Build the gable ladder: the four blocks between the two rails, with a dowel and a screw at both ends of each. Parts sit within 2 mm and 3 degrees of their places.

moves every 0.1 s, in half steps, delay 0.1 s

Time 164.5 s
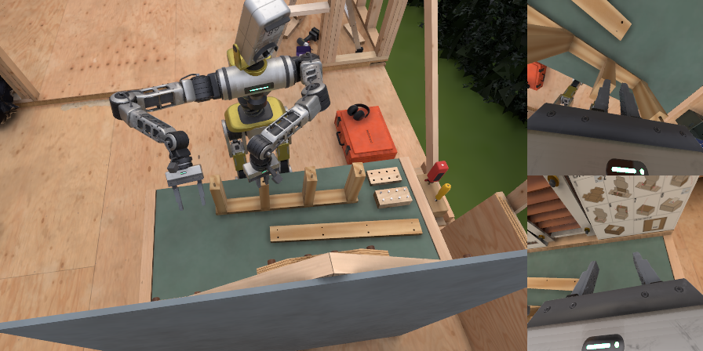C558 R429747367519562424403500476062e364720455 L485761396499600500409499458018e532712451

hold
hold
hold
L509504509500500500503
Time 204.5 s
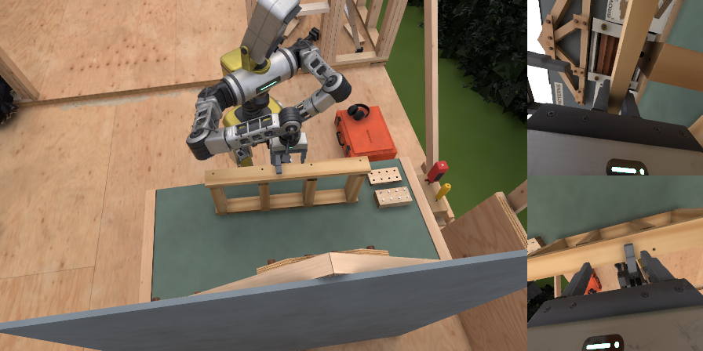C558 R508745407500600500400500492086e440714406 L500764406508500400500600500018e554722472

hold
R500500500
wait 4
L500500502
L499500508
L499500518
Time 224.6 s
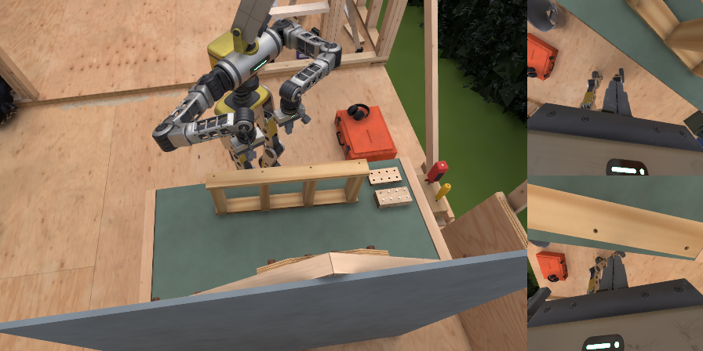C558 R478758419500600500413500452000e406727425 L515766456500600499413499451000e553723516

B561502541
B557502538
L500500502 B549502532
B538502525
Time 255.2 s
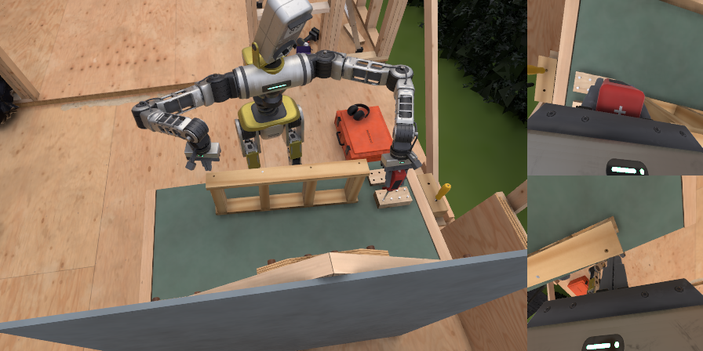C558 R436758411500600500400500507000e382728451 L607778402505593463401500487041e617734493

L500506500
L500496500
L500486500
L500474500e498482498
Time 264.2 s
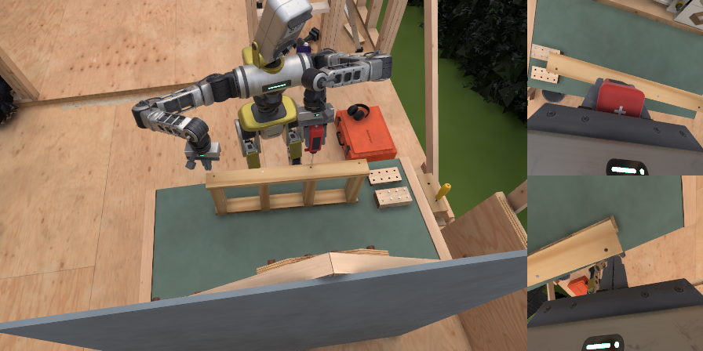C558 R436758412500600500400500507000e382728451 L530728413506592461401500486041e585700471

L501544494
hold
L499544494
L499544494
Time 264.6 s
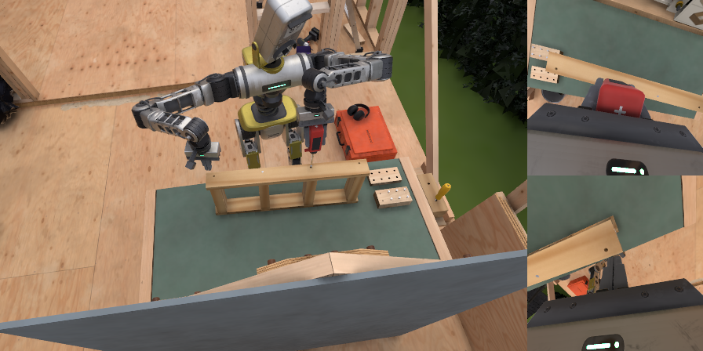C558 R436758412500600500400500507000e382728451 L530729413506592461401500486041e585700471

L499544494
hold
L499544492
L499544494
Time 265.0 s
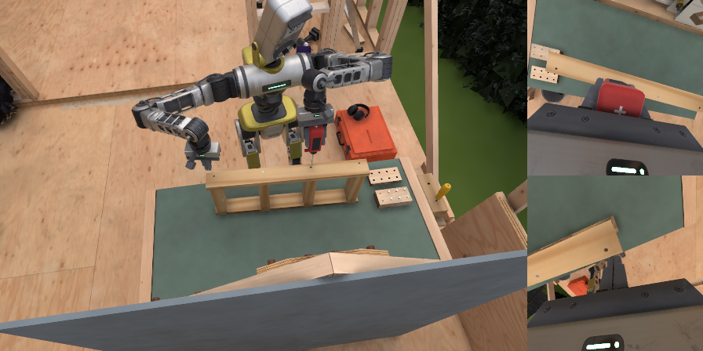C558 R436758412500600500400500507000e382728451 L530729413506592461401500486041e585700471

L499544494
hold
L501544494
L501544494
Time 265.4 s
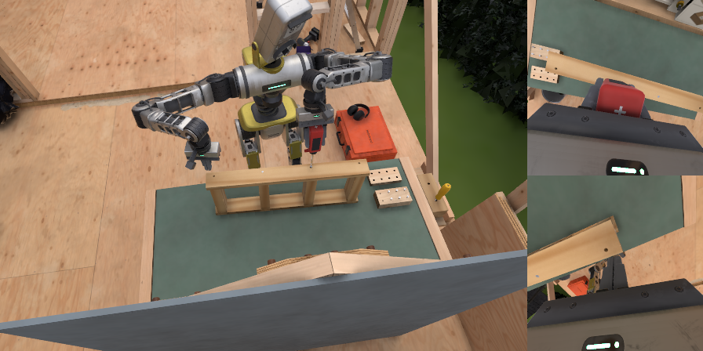C558 R436758412500600500400500507000e382728451 L530729413506592461401500486041e586700471

L499544494
L499544494
L499544494
hold
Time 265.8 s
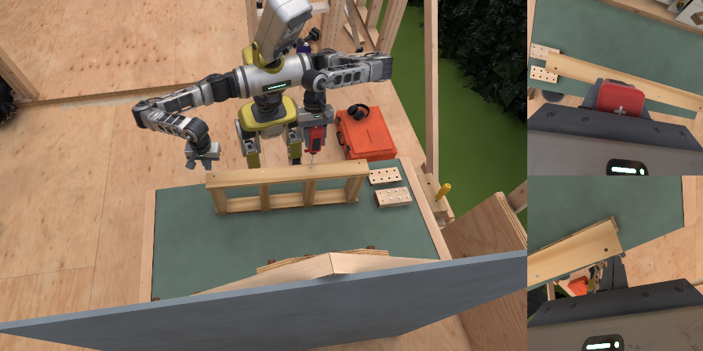C558 R436758412500600500400500507000e382728451 L530730414506592461401500486041e586701471

L499544492
L499544492
L499544494
L499546494
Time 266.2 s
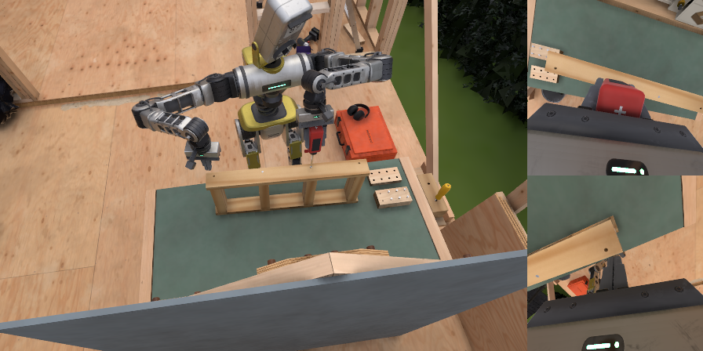C558 R436758412500600500400500507000e382728451 L530730413506592461401500485041e586701471

hold
hold
hold
L499546494
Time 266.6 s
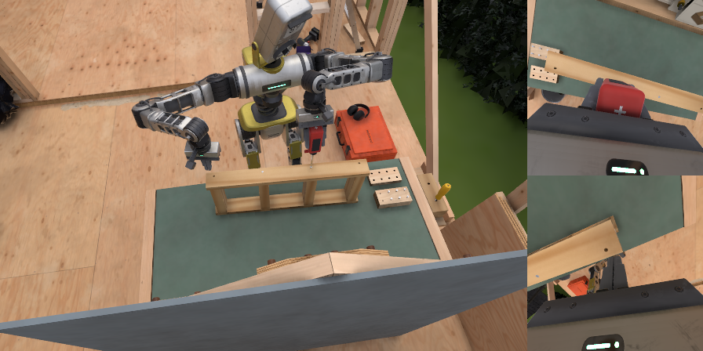C558 R436758412500600500400500507000e382728451 L530730413506592461401500485041e586701471

hold
hold
L499546492
hold
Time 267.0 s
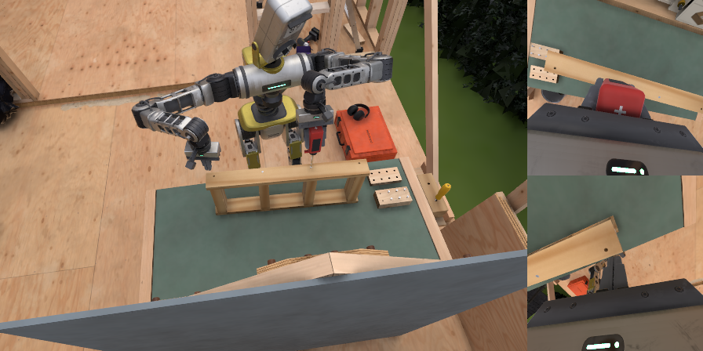C558 R436758412500600500400500507000e382728451 L530731414506592461401500485041e586701471

L499546494
hold
hold
hold
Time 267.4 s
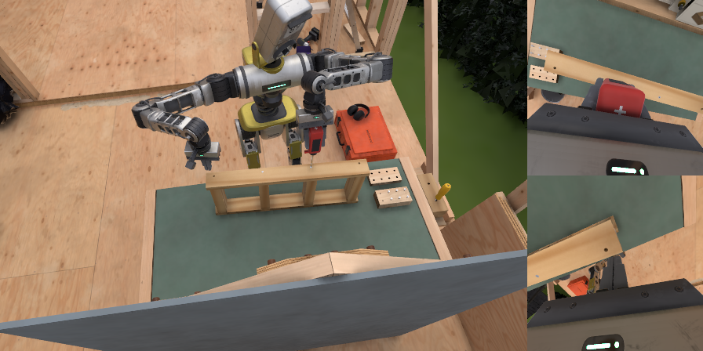C558 R436758412500600500400500507000e382728451 L530731414506592461401500485041e586701471

hold
L499544494
hold
hold
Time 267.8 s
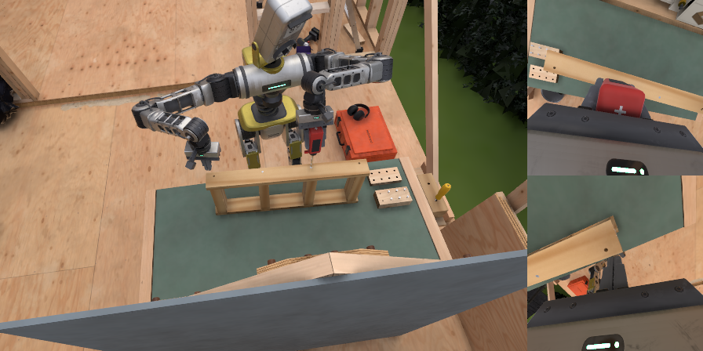C558 R436758412500600500400500507000e382728451 L530731414506592461401500485041e586701471

hold
hold
hold
hold
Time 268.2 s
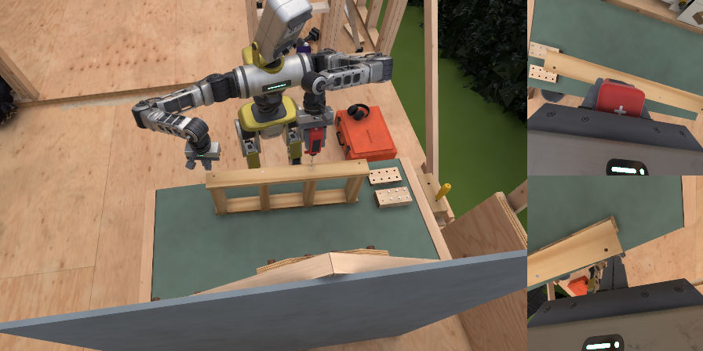C558 R436758412500600500400500507000e382728451 L530731413506592461401500485041e586701470

hold
L499540494
hold
hold
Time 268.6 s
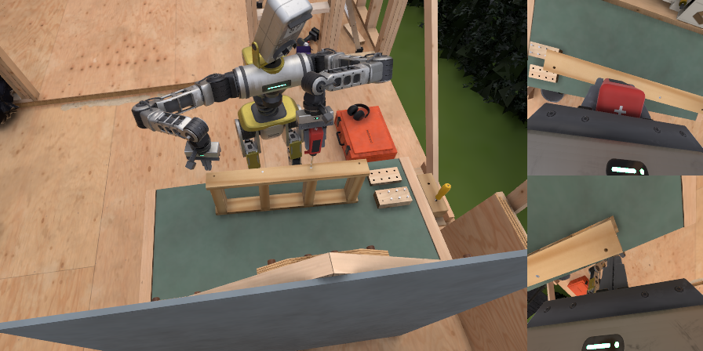C558 R436758412500600500400500507000e382728451 L530732413506592461401500485041e586702470

hold
L499526494
L499512494
L499486494
L504462497
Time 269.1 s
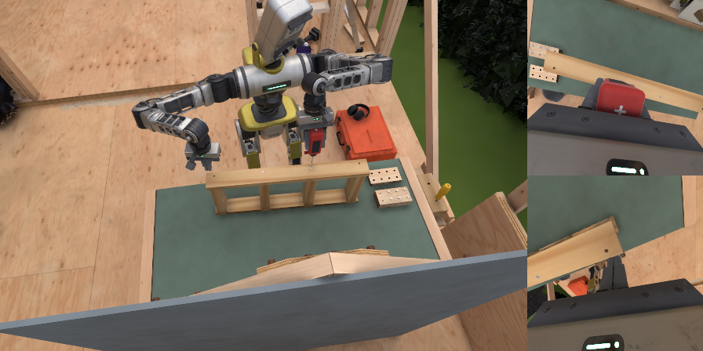C558 R436758411500600500400500507000e382729451 L530732413506593463401500486041e586702470

L518456501
L539474503
L569492500e544506528
L593498499e558514536
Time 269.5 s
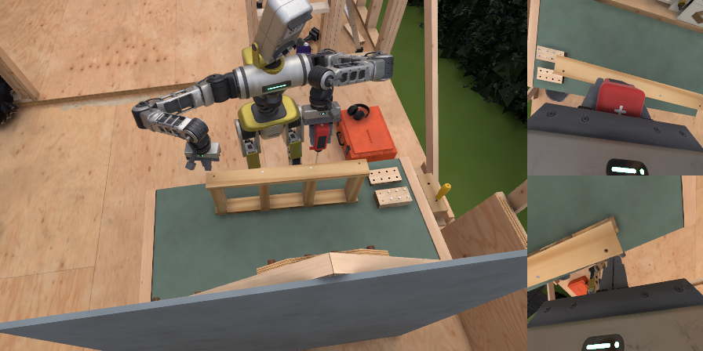C558 R436758411500600500400500507000e382728451 L536725413505593463401500488041e586700472

L607498499e560522540
L611500501e558526540
L611500501e552524541
L611500501e546522540
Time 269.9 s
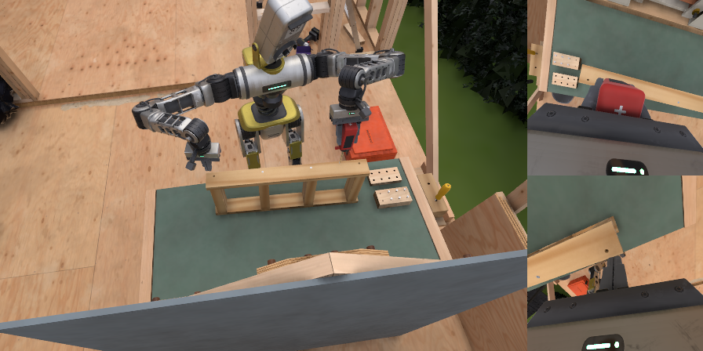C558 R436758411500600500400500507000e382728451 L561725412505593463401500488041e601705482

L611500501e540522537
L611498499e535522535
L611498499e529520532
L611500501e524518529
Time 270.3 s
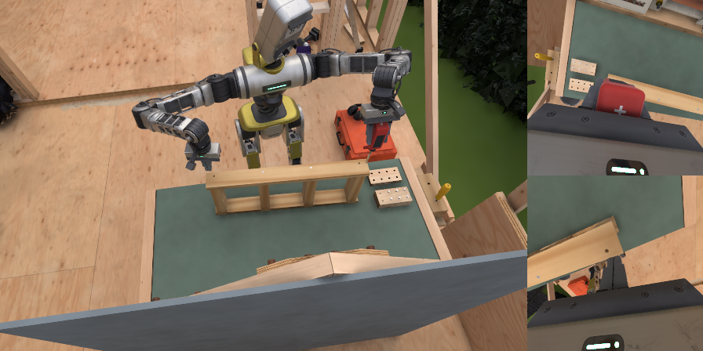C558 R436758411500600500400500507000e382728451 L582725412505593463401500488041e607709488

L609508501e522518527
L605520499
L593544499
L575570500
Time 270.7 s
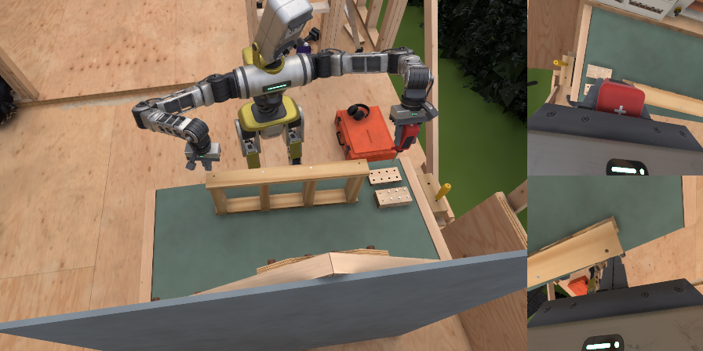C558 R436758411500600500400500507000e382728451 L605728412505593463401500488041e612713493

L548590499
L524602501
L508608501e520542529
L502608502e516536526
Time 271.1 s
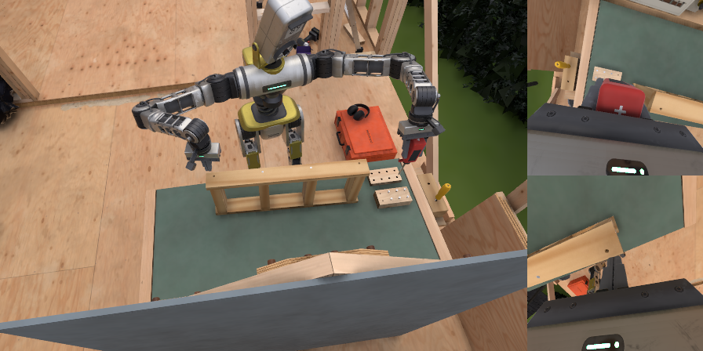C558 R437758411500600500400500507000e382728451 L615749412505593463401501487041e618723498

L498600502e513536520
L498590500e508530515
L498564500
L500538502
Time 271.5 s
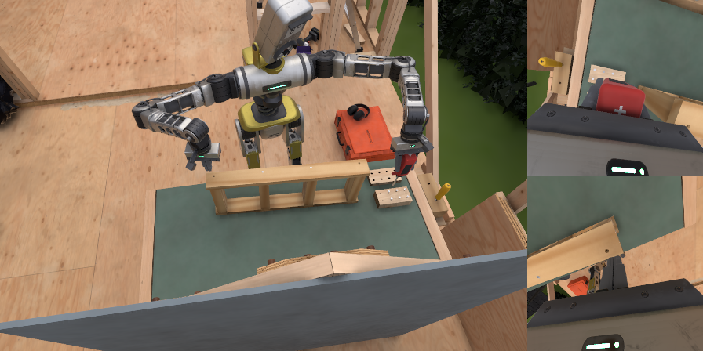C558 R436758411500600500400500507000e382728451 L615770412505593463401501487041e620730502

L500514500
hold
L498498500
hold
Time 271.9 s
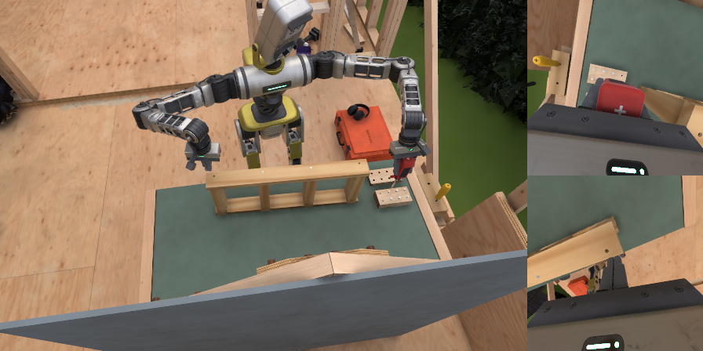C558 R436758411500600500400500507000e382729451 L615773412505593463401500487041e621732503

hold
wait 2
L500508500
L498520500
L498526500
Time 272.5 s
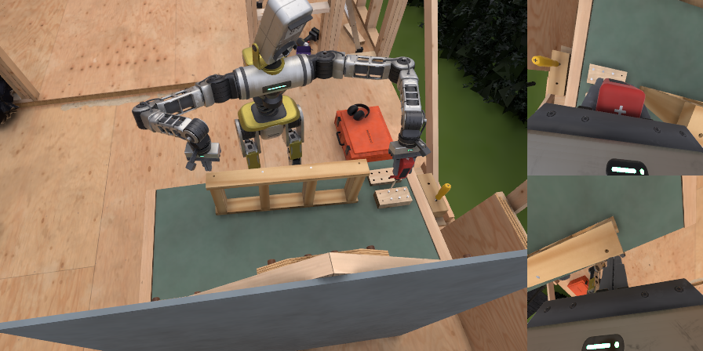C558 R436758411500600500400500507000e382729451 L615774412505593463401500487041e621732503

L500522500498500500500
L500518500
L500516502
L500514500
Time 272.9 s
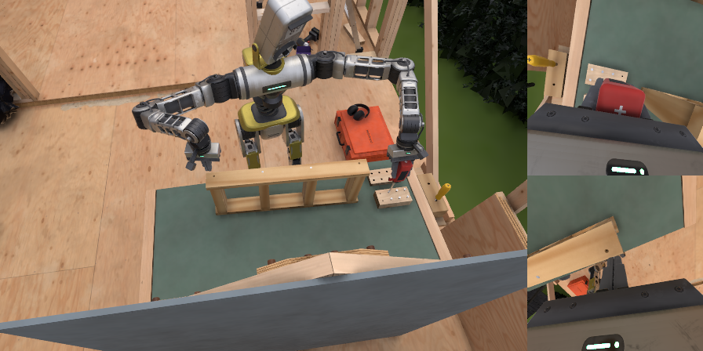C558 R436758411500600500400500507000e382729451 L614778412505592462401500487041e621734504

hold
L500506498
L500500500
L500486500
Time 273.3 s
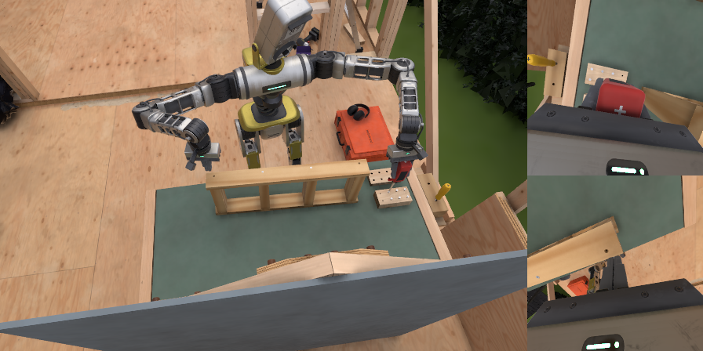C558 R436758411500600500400500507000e382729451 L614779412505593463401500487041e621734503

L500474500
L500454500
L500442500
L500446500
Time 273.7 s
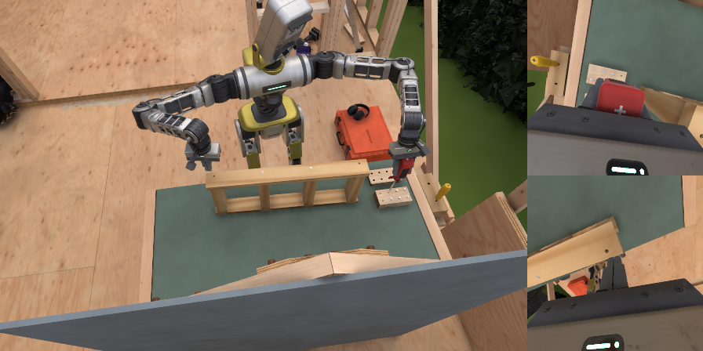C558 R436758411500600500400500507000e382729451 L614773412505593462401500487041e621733503

L498462500
L500480500
L500492500
hold
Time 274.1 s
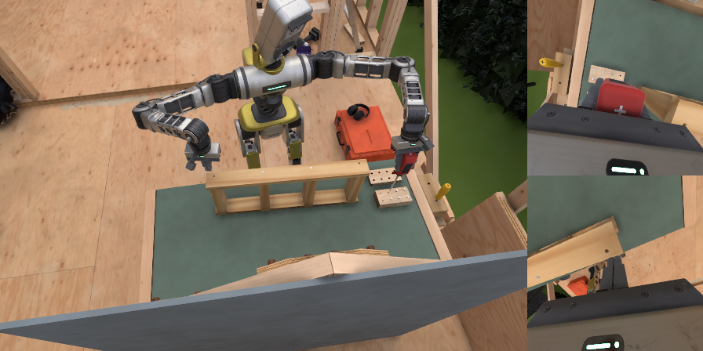C558 R437758411500600500400500507000e382729451 L614766412505593462401500487041e620731502

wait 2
L498486500
L500472500
L500446500e495476493
L500424502e492468489
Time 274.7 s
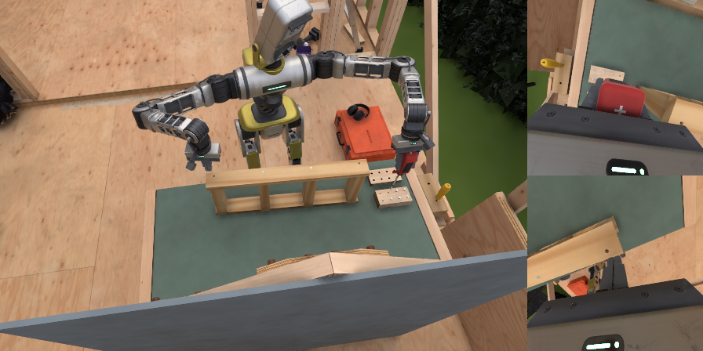C558 R437758411500600500400500507000e382729451 L614763412505593462401500488041e620730502

L498404500e488462484
L498398500e483458478
L500392500
L500392500
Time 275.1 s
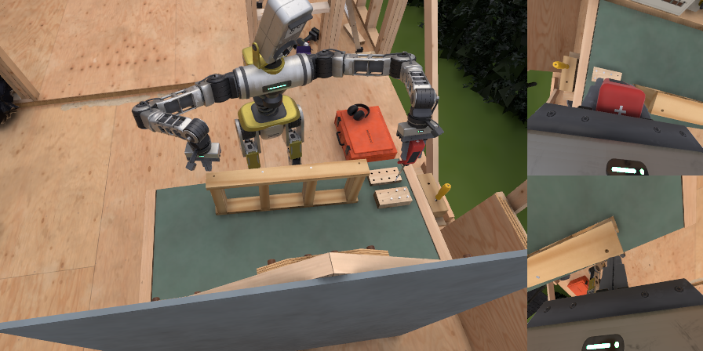C558 R436758411500600500400500507000e382729451 L614742412505593463401500487041e616720497

L498392500
L492398501
L476416503
L456438504
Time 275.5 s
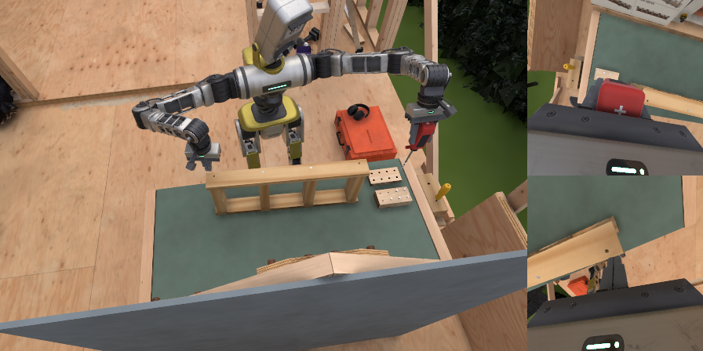C558 R437758411500600500400500507000e382729451 L614723412505593463401500488041e611712492

L430464508e485474496
L408482509e490482499
L396494510e491488495
L394498511e488490490
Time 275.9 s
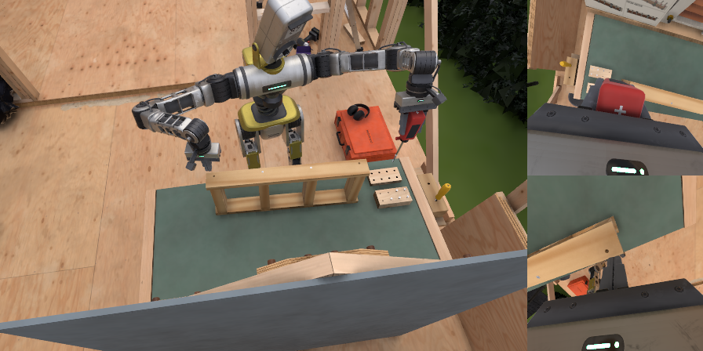C558 R437758411500600500400500507000e382728451 L600714413505592462401500487041e608707491

L405500511e486488488
L417500510e484488486
L440498506e486490488
L462498505e491494491
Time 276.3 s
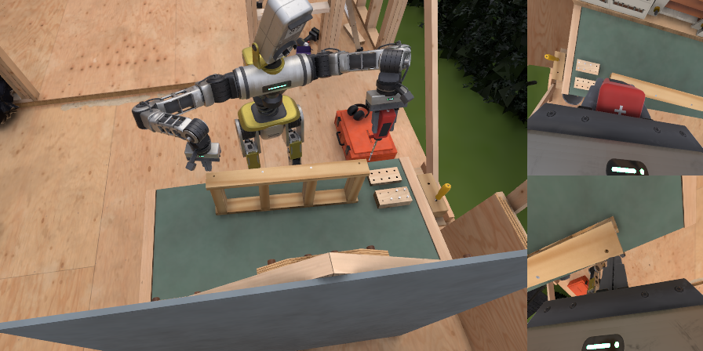C558 R436758411500600500400500507000e382729451 L580714415505593462401501487041e605704488

L482498502e495496497
hold
hold
hold
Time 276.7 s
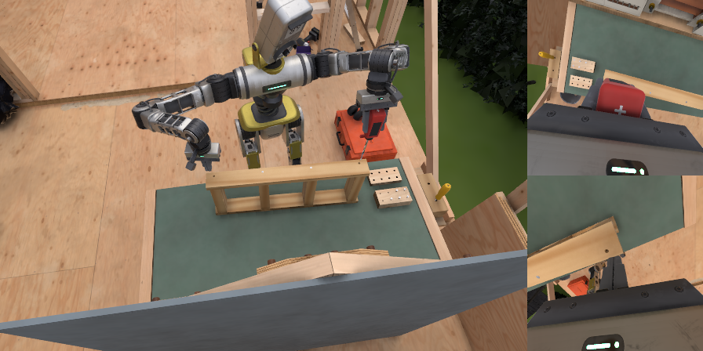C558 R436758411500600500400500507000e382728451 L575714416505593462401500487041e604703487

L502506502
L501514504
L501522506
L501524506
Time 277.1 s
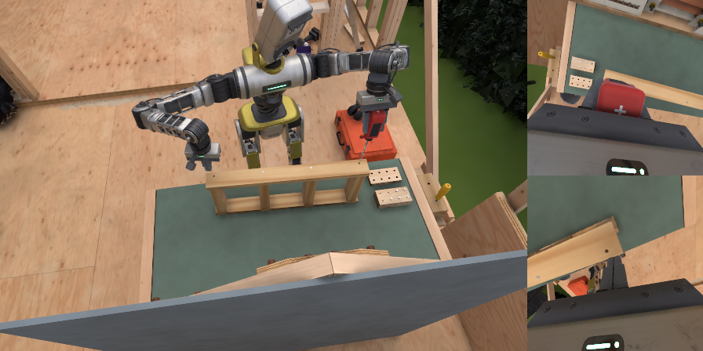C558 R436758411500600500400500507000e382728451 L575716416505593462401500487041e605704488

L501522504
L500518502
L500516500
L500514500
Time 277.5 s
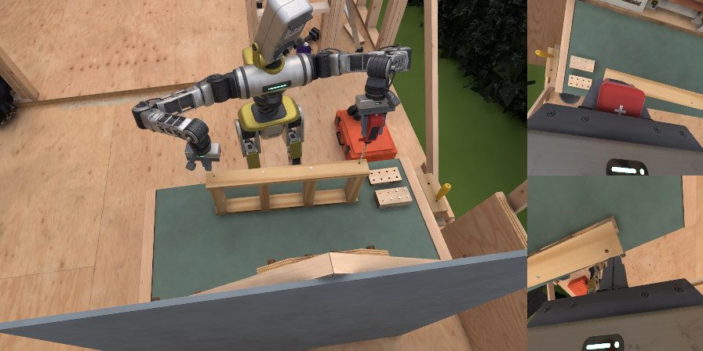C558 R436758411500600500400500507000e382728451 L575721417505593462401500487041e607707489

hold
L498500502
L498498502
hold
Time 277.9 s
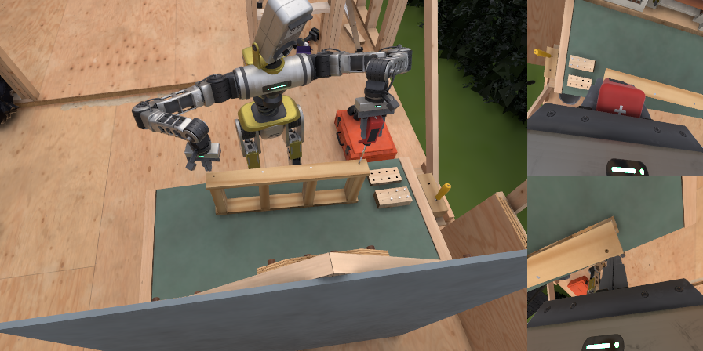C558 R436758411500600500400500507000e382728451 L575723417505593462401500487041e608708489

L500500500
L500506500
L500516500
L500522500
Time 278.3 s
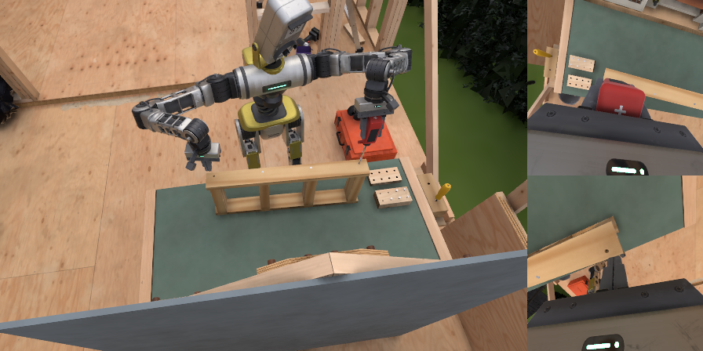C558 R436758411500600500400500507000e382728451 L575724417505593462401500487041e608709489

L500524500
L500526502502500500500
L500536500
L504540497
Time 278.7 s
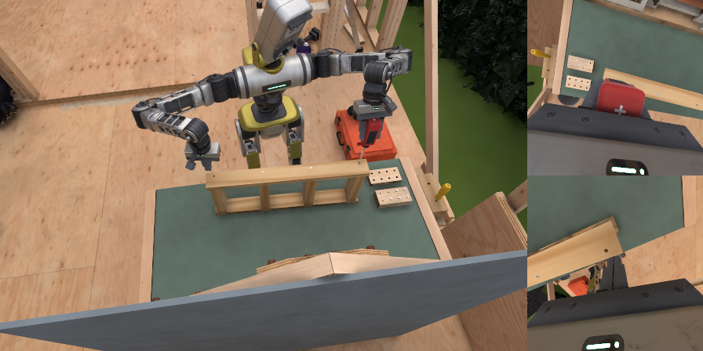C558 R436758411500600500400500507000e382728451 L575726417505592461401500487041e609710490

L503542495
hold
L503544495
hold
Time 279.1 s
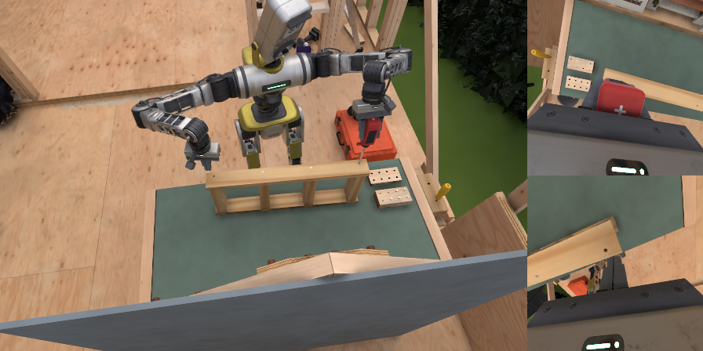C558 R436758412500600500400500507000e382728451 L575726417506591460401500487041e610711490

L503544494
L503544494508502503500
L503544494
hold
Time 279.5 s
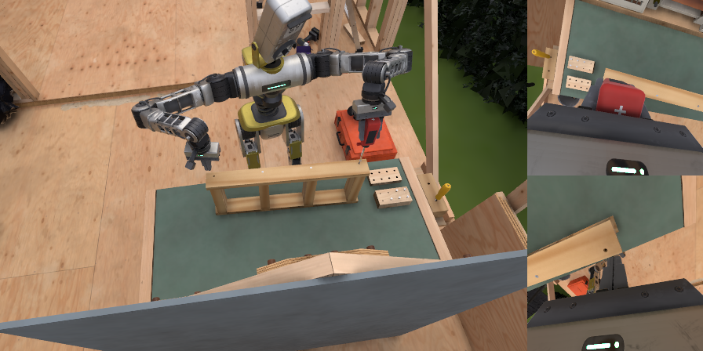C558 R436758412500600500400500507000e382729451 L575727417506591460401501487041e610711490

L503544494
hold
L501544494
hold
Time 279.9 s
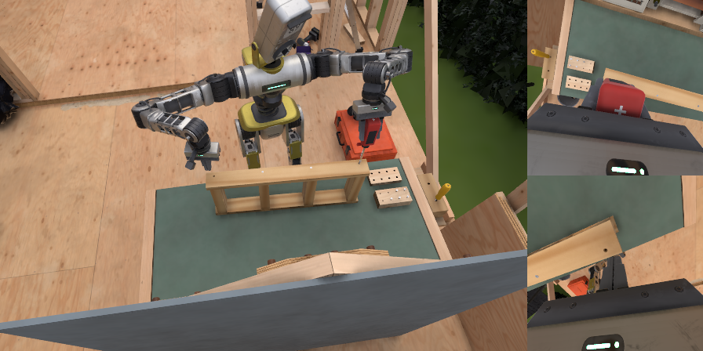C558 R436758412500600500400500507000e382728451 L575727417506591460401500487041e610711490

L501544494
hold
hold
L501544494
